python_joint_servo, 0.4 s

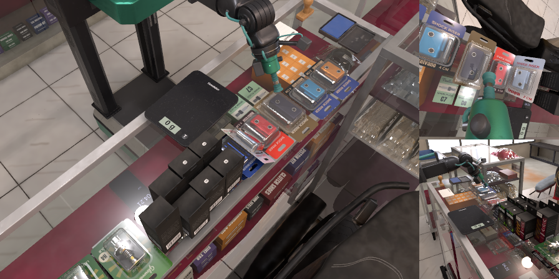R joints 8 100 52 93 0 -66 134, 767 -107 101, 56 -9 -83, 48 -78 41, 40. Torso joints 672. Camera 1061 -657 820, -37 38 -85, 72 69 -1
arm.servo_j([0.147, 1.744, 0.052, 0.093, -0.006, -1.144, 2.345])
arm.gripper.move(0.040)
torso.move(0.672)

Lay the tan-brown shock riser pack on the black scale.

arm.servo_j([0.114, 1.707, 0.051, 0.092, -0.002, -1.104, 2.377])
